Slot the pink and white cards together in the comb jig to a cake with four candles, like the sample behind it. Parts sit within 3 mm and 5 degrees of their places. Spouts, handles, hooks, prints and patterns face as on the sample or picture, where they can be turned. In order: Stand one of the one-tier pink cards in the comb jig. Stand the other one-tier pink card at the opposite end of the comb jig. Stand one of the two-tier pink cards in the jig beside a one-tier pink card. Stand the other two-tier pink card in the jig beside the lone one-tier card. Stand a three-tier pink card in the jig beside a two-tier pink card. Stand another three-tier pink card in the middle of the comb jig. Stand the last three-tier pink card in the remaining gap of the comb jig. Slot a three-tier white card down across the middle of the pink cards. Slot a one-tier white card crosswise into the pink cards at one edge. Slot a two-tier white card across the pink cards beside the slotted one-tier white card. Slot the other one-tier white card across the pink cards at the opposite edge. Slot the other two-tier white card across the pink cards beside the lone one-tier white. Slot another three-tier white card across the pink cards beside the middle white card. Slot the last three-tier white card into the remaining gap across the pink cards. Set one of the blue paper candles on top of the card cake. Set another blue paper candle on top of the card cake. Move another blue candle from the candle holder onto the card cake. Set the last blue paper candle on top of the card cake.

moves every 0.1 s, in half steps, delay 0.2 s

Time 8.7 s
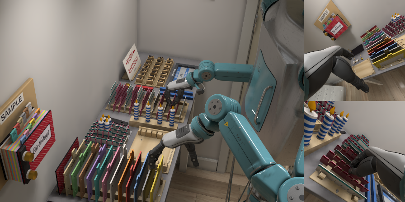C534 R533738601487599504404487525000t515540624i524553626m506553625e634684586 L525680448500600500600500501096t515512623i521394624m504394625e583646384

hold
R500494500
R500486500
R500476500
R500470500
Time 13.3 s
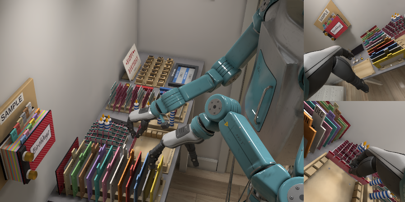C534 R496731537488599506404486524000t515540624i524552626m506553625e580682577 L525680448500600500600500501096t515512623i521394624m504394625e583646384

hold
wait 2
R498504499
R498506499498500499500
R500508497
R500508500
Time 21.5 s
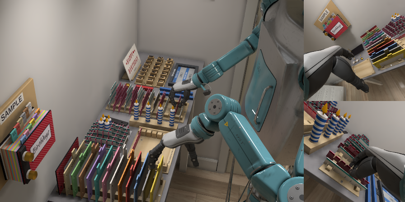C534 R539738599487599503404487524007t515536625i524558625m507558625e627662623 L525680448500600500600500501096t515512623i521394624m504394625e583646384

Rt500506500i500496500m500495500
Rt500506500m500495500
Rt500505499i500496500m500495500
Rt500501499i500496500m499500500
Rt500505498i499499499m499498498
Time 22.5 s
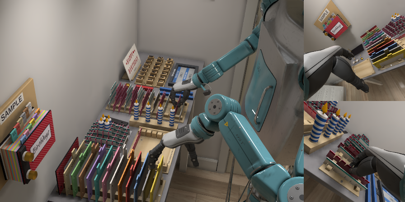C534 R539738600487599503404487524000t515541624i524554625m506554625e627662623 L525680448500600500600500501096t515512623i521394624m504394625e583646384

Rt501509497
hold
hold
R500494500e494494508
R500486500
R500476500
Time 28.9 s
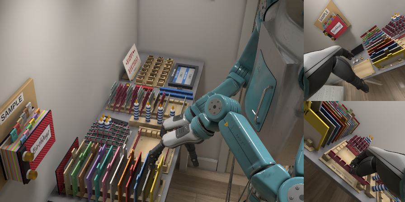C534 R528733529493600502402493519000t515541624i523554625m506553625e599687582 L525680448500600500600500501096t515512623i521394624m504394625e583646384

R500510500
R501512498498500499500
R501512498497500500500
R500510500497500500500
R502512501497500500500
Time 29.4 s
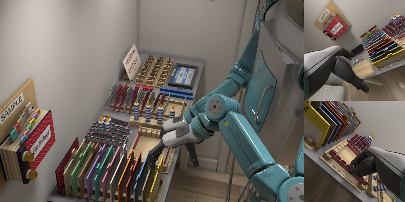C534 R528735528493600502402493519000t514541624i523554625m506553625e599687582 L525680448500600500600500501096t515512623i521394624m504394625e583646384

R500512500497500500500t501509497
R500512500496500502500
R499508502497500500500
R502504501
hold
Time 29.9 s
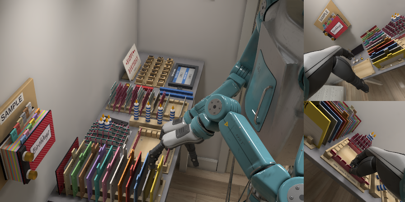C534 R528738529493600499402493520000t514541624i523554625m506553625e600687583 L525680448500600500600500501096t515512623i521394624m504394625e583646384

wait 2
Rt500505498i500498499m500498499
Rt500499500i500499500m500499500
Ri500501500m500501500
Rt500498500i500502500m500502500
Rt500498500i500502500m500503500
Rt500497500i500503500m500503500
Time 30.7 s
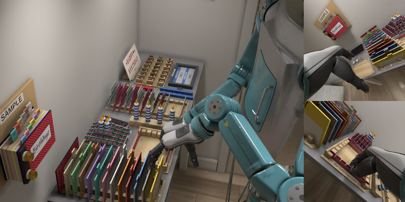C534 R528738529493600499402493520000t515540625i524554625m506554625e601687583 L525680448500600500600500501096t515512623i521394624m504394625e583646384

Rt500496500
Ri500501500
Rm500501500
hold
Rt501500500
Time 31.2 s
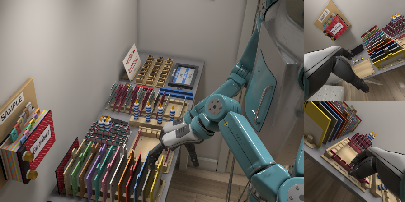C534 R528738529493600499402493520007t514536625i524558625m506557625e601687583 L525680448500600500600500501096t515512623i521394624m504394625e583646384

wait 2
R500490500
R500480500
R499464502
R499448502
R498428503
R499414509500502503500e483496507
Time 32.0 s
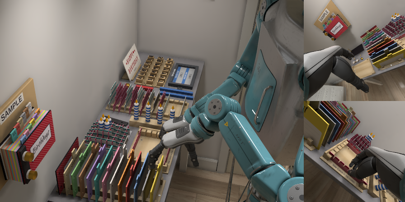C534 R528734529493600499402493520008t515535625i524558625m506558625e601687583 L525680448500600500600500501096t515512623i521394624m504394625e583646384

R497410525e480492518
R492416546502502501500e481488530
R485438573e490480549
R479466591502502501500e503474568
R478486603
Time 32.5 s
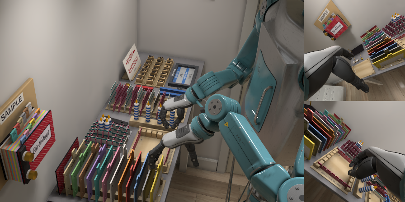C534 R527713534491600499403492521008t515535625i524558625m506558625e597685588 L525680448500600500600500501096t515512623i521394624m504394625e583646384

R479498605502502501500
R479500605503502502500
R479502605
R479502605502502501500e519450573
R479500605500502503500
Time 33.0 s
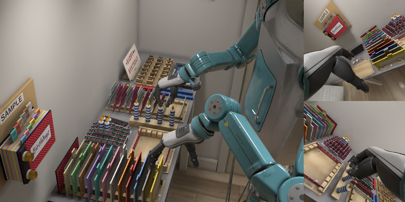C534 R521708560490599501403490522008t515535625i524558625m506558625e600677607 L525680448500600500600500501096t515512623i521394624m504394625e583646384

R476500606
R477502604502502501500
R479502605
R479502605502502501500
R479510605502502504500
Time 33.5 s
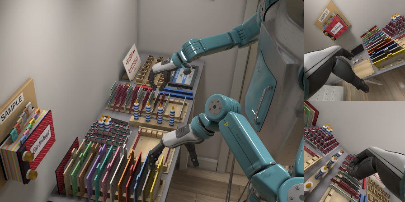C534 R515708588489599502403489523008t515535625i524558625m506558625e606663624 L525680448500600500600500501096t515512623i521394624m504394625e583646384

R478520603
R482538595502502501500e498478513
R481552585e490494503
R486568564
R492578539
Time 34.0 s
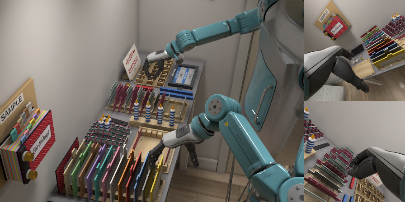C534 R510711613487599503404487524008t515535625i524558625m506558625e608653631 L525680448500600500600500501096t515512623i521394624m504394625e583646384

R497572518
R499560504
R500542500
R500526500
R500512500
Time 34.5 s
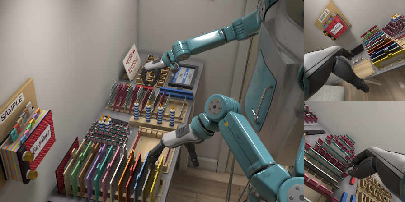C534 R508730625487599503404487525008t515535625i524558625m506558625e605660626 L525680448500600500600500501096t515512623i521394624m504394625e583646384

hold
hold
hold
R503506500
R504512501
R503516500
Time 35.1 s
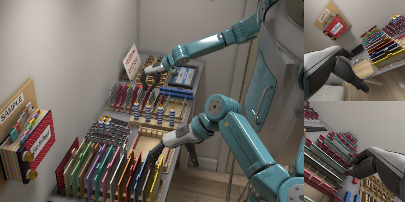C534 R508734625487599503404487525008t515535625i524558625m506558625e604662625 L525680448500600500600500501096t515512623i521394624m504394625e583646384

R501518498
R500516500
R500514500
hold
hold
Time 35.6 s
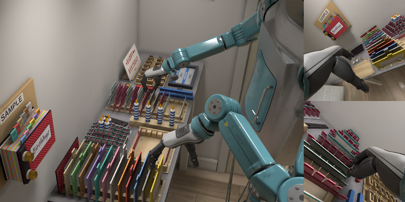C534 R508738625487599503404487525008t515535625i524558625m506558625e604664623 L525680448500600500600500501096t515512623i521394624m504394625e583646384

hold
Rt500505500i500496500m500496500
hold
Rt500505500i500495500m500495500
Rt500505500i500495500m500495500
Rt500503499i500499500m500499500
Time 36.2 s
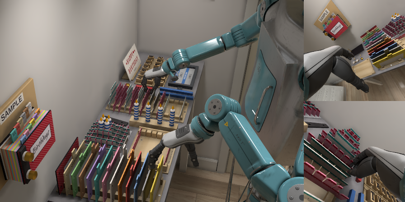C534 R508739625487599503404487525002t515539625i524555625m506555625e604664623 L525680448500600500600500501096t515512623i521394624m504394625e583646384

Rt501507497i499498498m500499498
Rt501511496i499497498m500497498
Rt501510496m499496498
Ri499495499
hold
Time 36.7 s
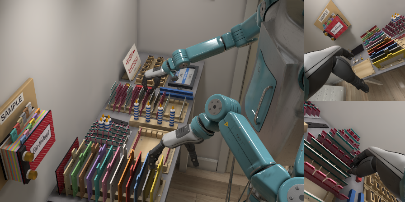C534 R508739625487599503404487525000t515541624i524554625m507554625e604664623 L525680448500600500600500501096t515512623i521394624m504394625e583646384

R499494502
R499486502
R500476500
R502470501
R502474501
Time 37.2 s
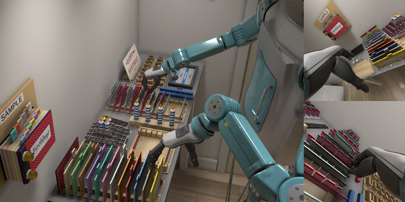C534 R508738625487599503404487525000t515541624i524553626m506554625e604664623 L525680448500600500600500501096t515512623i521394624m504394625e583646384

R500484500
R500492500
hold
hold
hold
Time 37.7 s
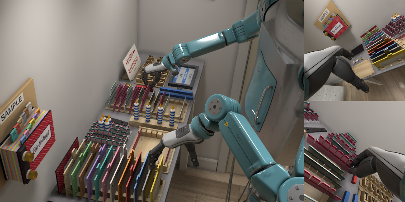C534 R508732625487599503404487525000t515541624i524553626m506554625e605661626 L525680448500600500600500501096t515512623i521394624m504394625e583646384

R500490500
R500478500
R500462500499502502500
R500448497
R501428491497500500500
R506414482494500501500e508446533
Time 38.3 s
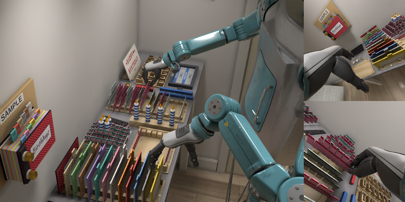C534 R508729625487599503404486525000t515541624i524553626m506554625e606659627 L525680448500600500600500501096t515512623i521394624m504394625e583646384

R509412463e509450529
R513422440e506470516
R519450418e503502500
R522476403e499530484
R524494394501500498500e494550471
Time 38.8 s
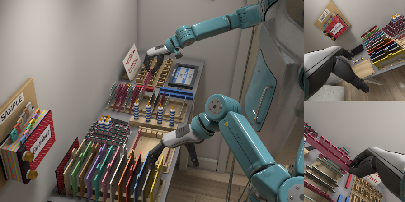C534 R510707617486599501404486526000t515541624i524553626m506554625e609648634 L525680448500600500600500501096t515512623i521394624m504394625e583646384

R522498393e488558462
R522500393e485562455
R524500394503500500500e483564448
R524500394e479562443
R525500393t501508497i498495497m500496498
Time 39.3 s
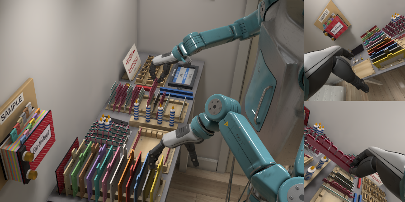C534 R516704590486599501404486526000t515541624i524553626m506554625e607660626 L525680448500600500600500501096t515512623i521394624m504394625e583646384

R525502393
R524504394501498498500
R522520400
R521542409
R515564434500500500500e506528450
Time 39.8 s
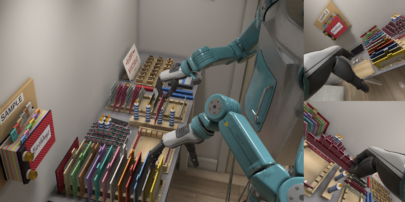C534 R523704562486599503404486526000t515541624i523553625m506553625e601676608 L525680448500600500600500501096t515512623i521394624m504394625e583646384

R509578460e513516472
R504576483500500500500e515508486
R502562497e515504493
R500542500e510502497
R500526500e506500499
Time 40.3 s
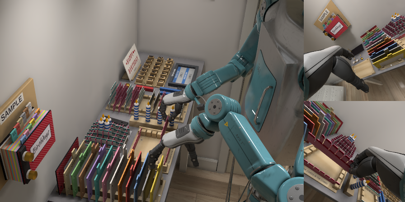C534 R526720547487599504404486525000t515541624i523553625m506553625e602683596 L525680448500600500600500501096t515512623i521394624m504394625e583646384

R500514500
hold
hold
hold
R500502500501500498500
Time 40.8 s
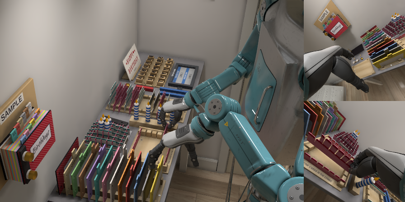C534 R526727547487599504404486525000t515541624i523553625m506553625e604683596 L525680448500600500600500501096t515512623i521394624m504394625e583646384

R500504500502500497500
R500508500505500496500
R500510500506500495500
R500512500
R500516500
R503516500
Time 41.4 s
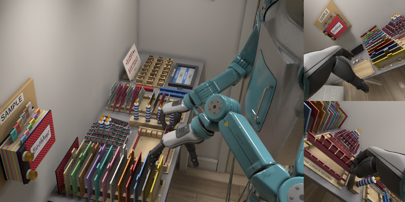C534 R526729547490599507404489525000t515541624i523553625m506553625e603684594 L525680448500600500600500501096t515512623i521394624m504394625e583646384

R501512498
R500508500t500508498i500496499
hold
hold
hold
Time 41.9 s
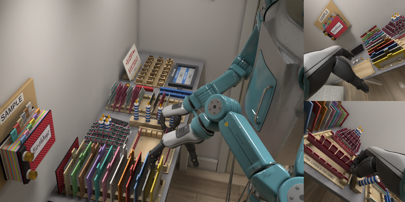C534 R527732547490599507404489525000t515541624i523553625m506553625e603684594 L525680448500600500600500501096t515512623i521394624m504394625e583646384

hold
R500502500498500499500
R500506500
R500508500497502498500
R500508500
R500508500498500499500
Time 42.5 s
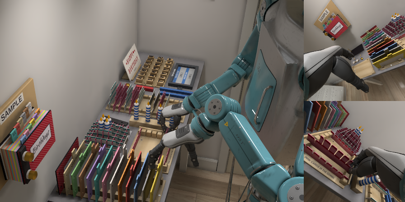C534 R527732547491599507404489525000t515541624i524553625m506553625e603684594 L525680448500600500600500501096t515512623i521394624m504394625e583646384

R500510500498500499500
R500510500
R500510500
R500508500
R500508500
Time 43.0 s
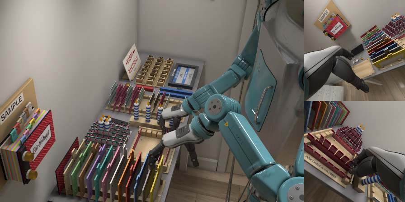C534 R527735547492600505404491526000t515541624i524553625m506553625e604684593 L525680448500600500600500501096t515512623i521394624m504394625e583646384

hold
hold
hold
Rt501504499i499498499m500498499
Rt501500500i500499500m500499500
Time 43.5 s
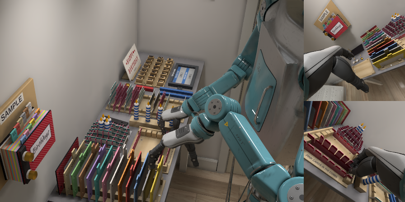C534 R527736547492600505404491526000t515541624i524553625m506553625e604684593 L525680448500600500600500501096t515512623i521394624m504394625e583646384

Rt500499500i500501500m500501500
Rt500498500i500502500m500502500
Rt500498500i500503500m500503500
Rt500497500i500503500m500503500
hold
Rt499497500
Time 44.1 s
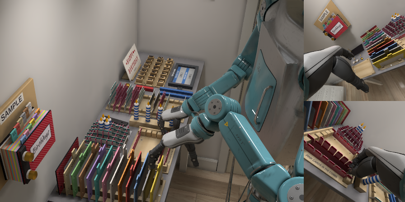C534 R527736547492600505404491526003t515538625i524556625m506556625e604684593 L525680448500600500600500501096t515512623i521394624m504394625e583646384

hold
hold
Rt500498500m500499500
R497500500
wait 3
R500490500t500501500
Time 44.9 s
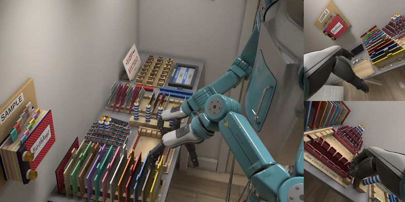C534 R526736547492600505404491526007t515535624i524557625m506557625e603684593 L525680448500600500600500501096t515512623i521394624m504394625e583646384

R500480500
R500464500m500501500
R500450500499500502500i500501500e491494513
R499432504
R499420512499498502500
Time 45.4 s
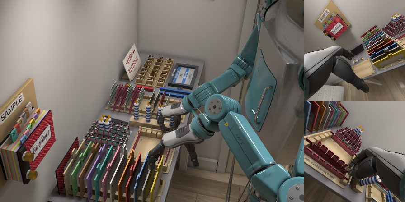C534 R526731547492600505404491526007t515535624i524557625m506557625e603684594 L525680448500600500600500501096t515512623i521394624m504394625e583646384

R498414530
R496420551500500503500
R493444576500500503500
R493470593e515454579
R491488602499500502500e525444586
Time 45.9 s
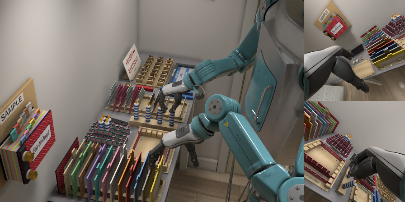C534 R526710555489599504404489525008t515535624i524558625m506558625e601681601 L525680448500600500600500501096t515512623i521394624m504394625e583646384

R490498603e531438581
R492506605500500503500
R492510605500498503500
R491520602
R490532596500500503500
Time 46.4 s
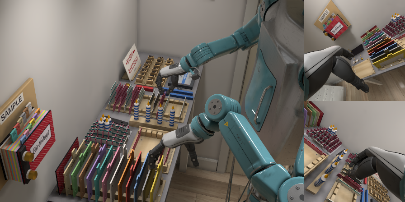C534 R523709582488599503404487525008t515535624i524558625m506558625e608666621 L525680448500600500600500501096t515512623i521394624m504394625e583646384

R492548580
R494560560
R497560535
R500554514500500500500
R500540503
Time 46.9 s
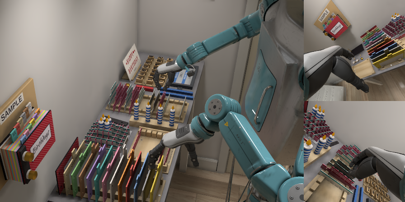C534 R521720603487599503404486524008t515535624i524558625m506558625e614656629 L525680448500600500600500501096t515512623i521394624m504394625e583646384

R500524500
R501512498
R500504500
hold
hold
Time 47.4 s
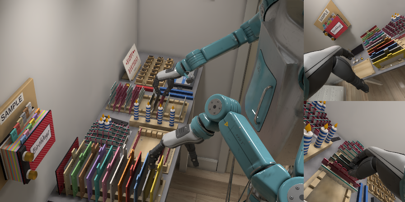C534 R521728604487599503404486524008t515535624i524558625m506558625e614660626 L525680448500600500600500501096t515512623i521394624m504394625e583646384

R500504500
R501510498500502500500e496502499
R501516498e497506498
R502518501e499508494
R502518501e501510491
R500514500
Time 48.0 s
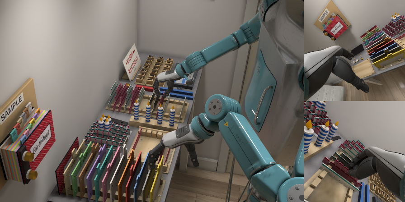C534 R521729604487599503404486525008t515535624i524558625m506558625e614661626 L525680448500600500600500501096t515512623i521394624m504394625e583646384

hold
hold
hold
Rt500505500i500495500m500496500
hold
